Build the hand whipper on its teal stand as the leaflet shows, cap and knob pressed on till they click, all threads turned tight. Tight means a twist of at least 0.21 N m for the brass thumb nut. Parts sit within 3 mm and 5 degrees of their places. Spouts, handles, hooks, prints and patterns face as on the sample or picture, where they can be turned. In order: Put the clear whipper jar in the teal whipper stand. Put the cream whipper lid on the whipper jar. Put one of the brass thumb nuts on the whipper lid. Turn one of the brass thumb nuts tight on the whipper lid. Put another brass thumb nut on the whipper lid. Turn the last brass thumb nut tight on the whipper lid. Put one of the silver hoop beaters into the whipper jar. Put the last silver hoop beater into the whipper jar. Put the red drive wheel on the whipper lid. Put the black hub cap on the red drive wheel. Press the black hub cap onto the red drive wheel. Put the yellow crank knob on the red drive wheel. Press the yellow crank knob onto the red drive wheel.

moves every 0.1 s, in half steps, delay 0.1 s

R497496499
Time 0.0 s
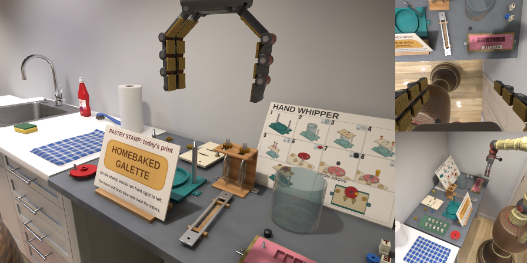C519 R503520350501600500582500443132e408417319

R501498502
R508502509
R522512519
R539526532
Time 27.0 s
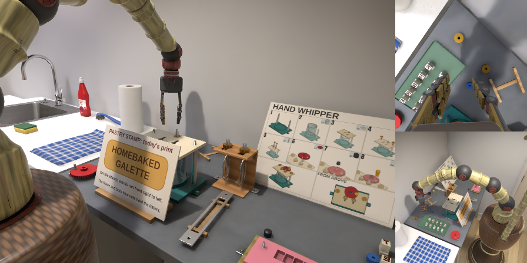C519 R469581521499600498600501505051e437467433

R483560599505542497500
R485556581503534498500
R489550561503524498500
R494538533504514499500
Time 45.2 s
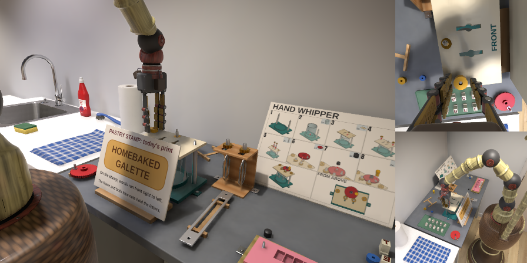C519 R460568463500600500454500411041e426432391

R501496497501374502500
R502496496501372502500
R501498494501372502500
R499498496500372500500
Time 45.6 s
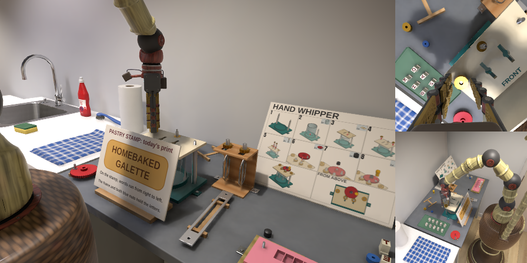C519 R460568463500600500528500404041e426432391

R501498497500374500500
R501496497500374500500
R501496497499374503500
R501496497499372503500
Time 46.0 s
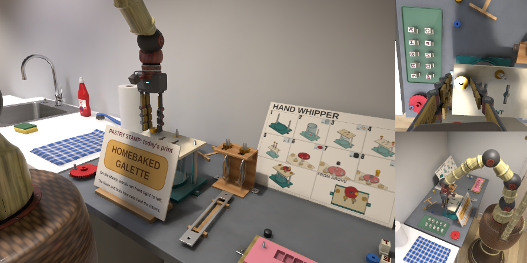C519 R460569463500600500596500471041e426432391

R501498497501372502500
R501498497501374502500
R499496496500374500500
R501496497500374500500
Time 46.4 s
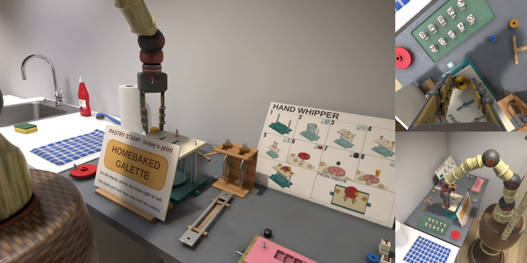C519 R460569463500600500583501555041e426432391

R501496497501372502500
R501498497501372502500
R501496497501374502500
R499496496501374502500
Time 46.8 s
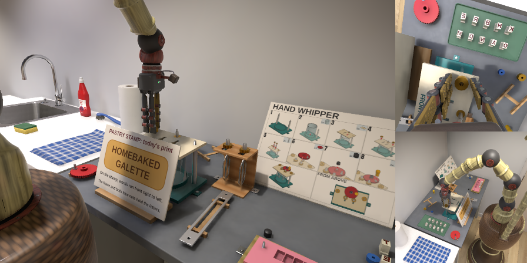C519 R460569463500600500510500599041e426432391

R501496497501376502480
R501498497501394502500
R501498497500420500500
R501496497500456500500
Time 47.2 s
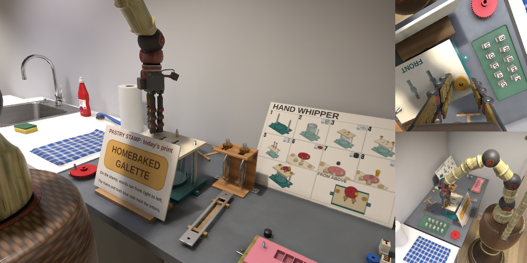C519 R460569463500600500437500578041e426432391

R501496497500482500500
Re504496509
hold
hold
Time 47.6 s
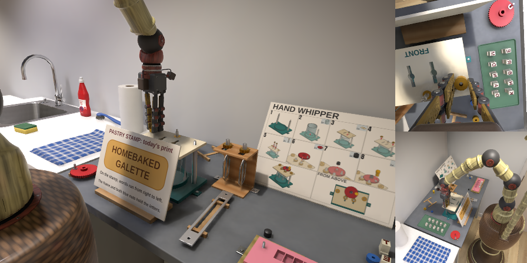C519 R460569463500600500427500568029e426432391

hold
hold
R501496497500528500500
R501496497502558499500
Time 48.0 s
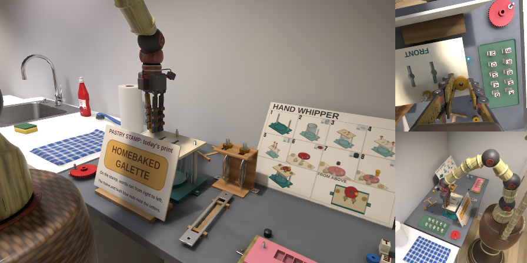C519 R460569463500600500431500572029e426432391

R501496497502590499500
R501496497502610499500
R501496497500624500500
R501496497499628498500
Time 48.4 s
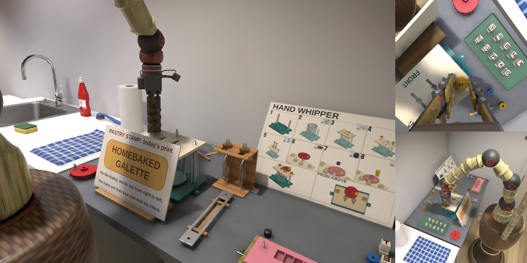C519 R460569463500600500495500600029e426432391

R499496496499628498500
R501496494499626498500
R501496494499626498500
R501496494499628498500
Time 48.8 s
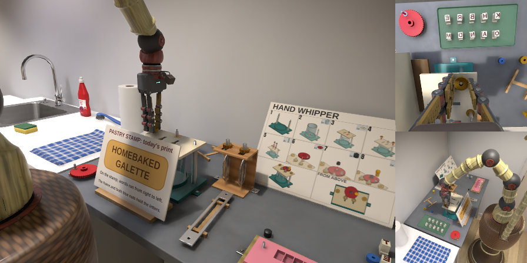C519 R460569463500600500566500575029e426432391

R501496494499628498500
R500496493499628498500
R500496493499626498500
R500496493499626498500
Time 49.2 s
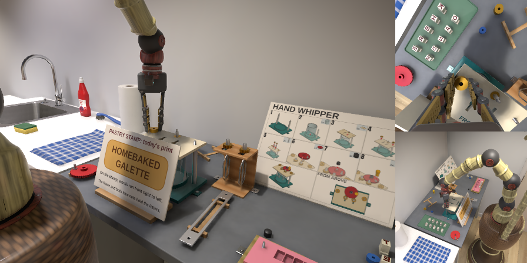C519 R461569463500600500599500486029e426432391

R500496493499626498500
R498496494499628498500
R498496494499628498500
R498496494499628498500
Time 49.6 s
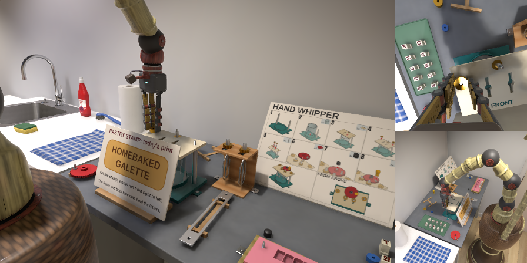C519 R461569463500600501552501414029e426432391

R498496494497626499500
R498496494497626499500
R497496495497628499500
R497498495497628499500
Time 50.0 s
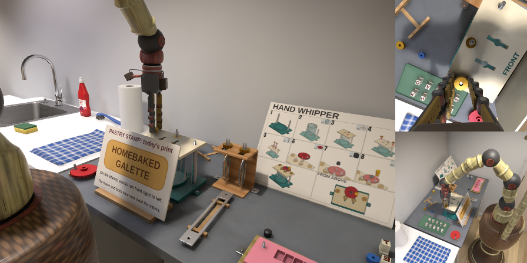C519 R461569463500600501478501402029e426432391

R497498495498626501500
R497498495500626500500
R498498497500628500500
R498498497500624500512
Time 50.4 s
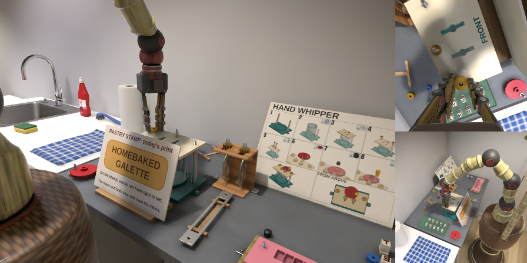C519 R461569463500600500411500455029e426432391

R498496497500604500500
R498496497500580500500
R498496497500546500500
R498496497500514500500
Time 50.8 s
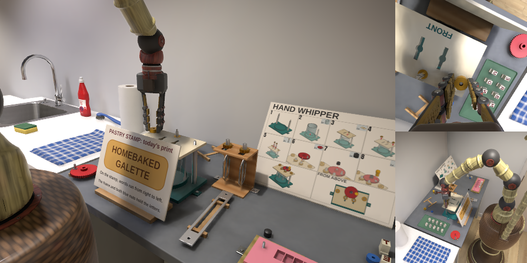C519 R460569463500600500402500522031e426432391

R501498497500476500500
R502498496500444500500
R502498496500410500500
R501496497500388500500
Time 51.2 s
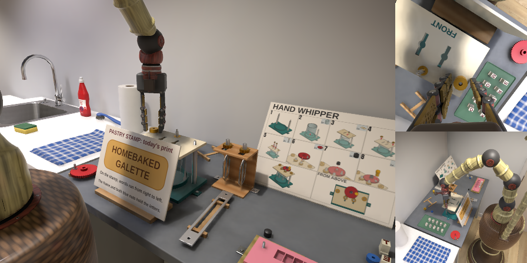C519 R460569463500600500400500498041e426432391

R501496497501376502500
R501496497499372503500
R501496494498372501500
R501498497500374500500
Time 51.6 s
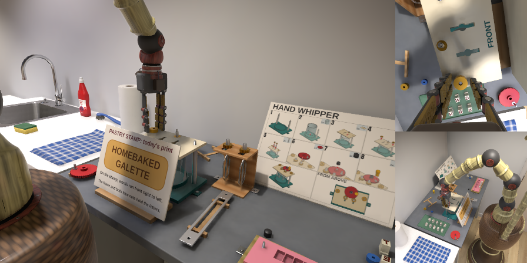C519 R460569463500600500445500417041e426432391

R501498497501374502500
R501498497501372502500
R501496497501372502500
R499496496501374502500
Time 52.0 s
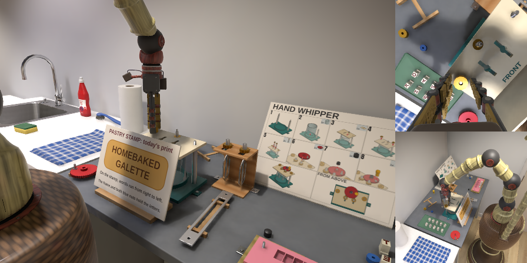C519 R460569463500600500529500404041e426432391

R499496496500374500500
R501496497500374500500
R501496497500372500500
R502496496501372502500
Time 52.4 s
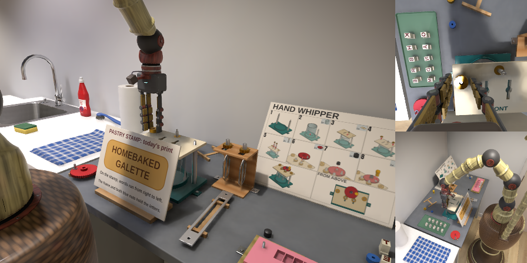C519 R460569463500600500592500461041e426432391

R502498496501374502500
R501498497501374502500
R501498497500374500500
R501496497500372500500
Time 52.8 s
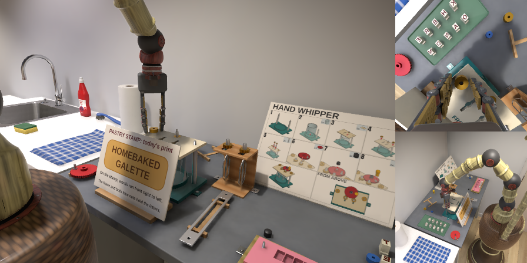C519 R461569463500600500589500546041e426432391

R501496497500372500500
R501496497501374502500
R501496497501374502500
R501496497500374500500
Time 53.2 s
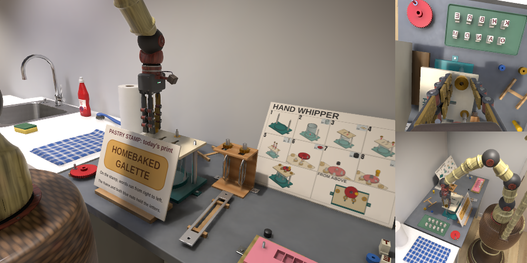C519 R461569463500600500522500598041e426432391

R501496497500372500500
R499498496501376502480
R501498497501394502500
R501498497500420500500
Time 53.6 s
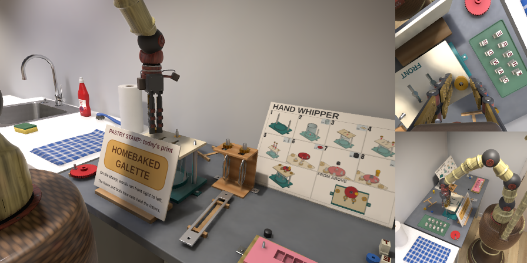C519 R460569463500600500442500582040e426432391

R501496497500456500500
R499496496500482500500
hold
hold
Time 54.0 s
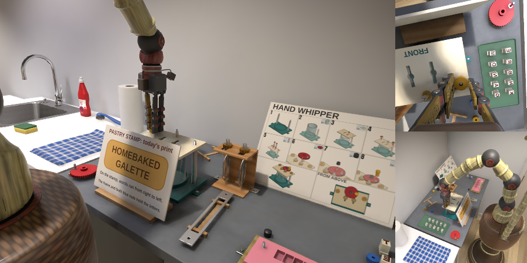C519 R460569463500600500427500568030e426432391

hold
hold
R499496496500528500500
R499496496500558500500
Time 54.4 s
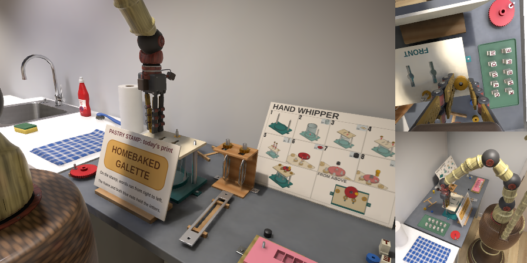C519 R460569463500600500431500572029e426432391

R499496496500592500500
R499496496500612500500
R499496496500626500500
R499496496500630500500
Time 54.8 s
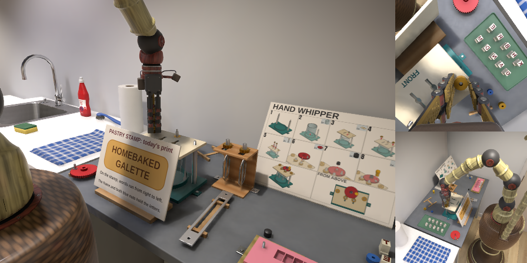C519 R461569463500600500494500600029e426432391

R498496494499630498500
R498496494499628498500
R498496494500628500500
R498496494500630500500
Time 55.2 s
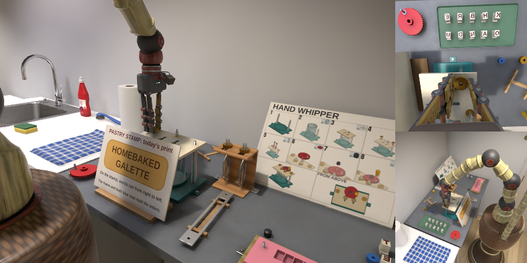C519 R461569463501600500565499576029e426432391

R498496494500630500500
R498496494500630500500
R497496495500628500500
R497496495500628500500
